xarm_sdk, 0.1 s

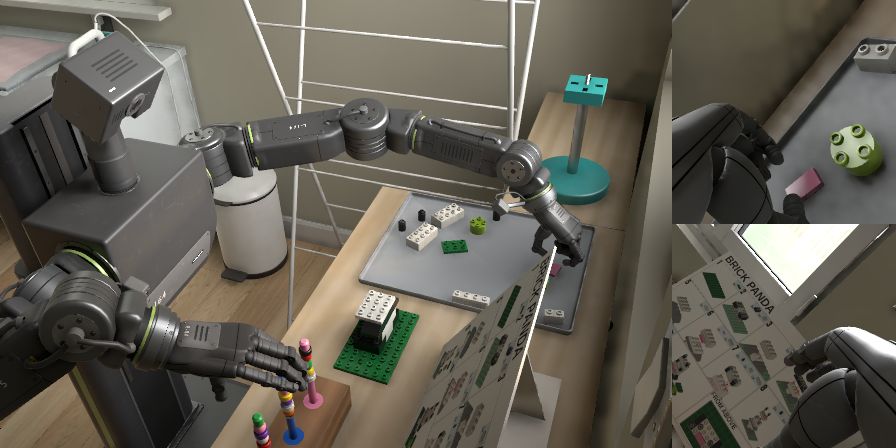R 471 -280 286, 31 14 -94, 85 40 34, 81, tips 13 -10 103, 18 89 104, 3 90 105, -11 90 102, -24 88 86. L 723 319 28, 0 0 -100, -97 25 0, 16, tips 13 -18 91, 14 -58 91, 5 -36 62, -8 -34 56, -18 -33 50. Base. Camera 771 -652 854, -36 70 -61, 91 40 -8
right.set_servo_cartesian([470.5, -280.3, 285.8, 160.0, 0.0, 114.9])
right.set_gripper_position(850)
right.move_thumb(12.5, -10.4, 103.3)
right.move_index(17.7, 89.0, 104.3)
right.move_middle(3.3, 89.6, 105.3)
right.move_ring(-10.5, 89.9, 102.2)
right.move_little(-23.7, 87.8, 85.8)
left.set_servo_cartesian([722.9, 319.4, 27.6, 179.9, -0.1, -104.7])
left.set_gripper_position(172)
left.move_thumb(13.4, -18.4, 90.6)
left.move_index(14.1, -58.4, 91.4)
left.move_middle(4.7, -36.3, 62.2)
left.move_ring(-8.2, -34.0, 55.6)
left.move_little(-17.6, -32.9, 50.4)
base.move(0.0, 0.0, 0.0)

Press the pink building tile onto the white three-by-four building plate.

left.set_servo_cartesian([722.8, 319.3, 12.9, 179.9, -0.1, -104.7])
left.set_gripper_position(163)
left.move_thumb(13.4, -19.4, 90.6)
left.move_index(14.1, -56.4, 91.4)
left.move_middle(4.7, -36.3, 62.3)
left.move_ring(-8.3, -34.2, 55.6)
left.move_little(-17.3, -32.9, 50.4)
base.move(-0.2, 0.1, 0.0)
